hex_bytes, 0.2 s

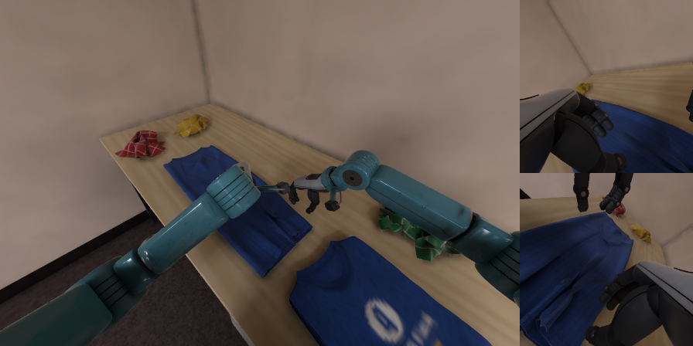R 128 461 399, -1 100 1, -68 -2 73, 36, tips 15 21 124, 21 72 125, 4 73 126. L -26 390 391, 18 94 30, 31 23 -92, 36, tips 15 -21 124, 21 -72 125, 4 -72 126. Base. Head 0 40. Camera 1344, 0 64 77, 100 0 0

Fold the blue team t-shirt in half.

8008008008008008009E7800800800800800800800800800A3AA9786D6768AF8349F8800800800800800800800800800800800800800800
